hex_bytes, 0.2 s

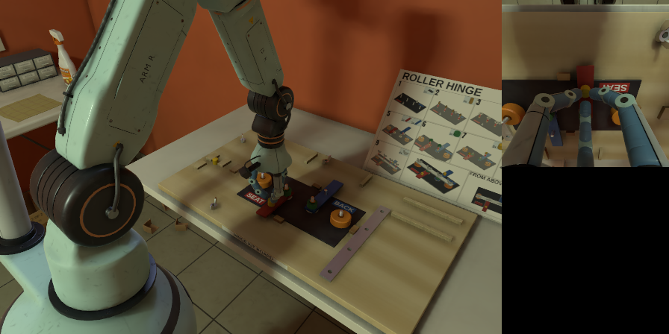R 30 579 711, 0 100 0, -32 0 95, 13, tips 0 -15 146, 13 8 146, -12 7 147. Base. Camera 650, -2 57 82, 100 4 0

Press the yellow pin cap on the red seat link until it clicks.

800800800800800800F5980081D8007E97EE8018197EA801800800800
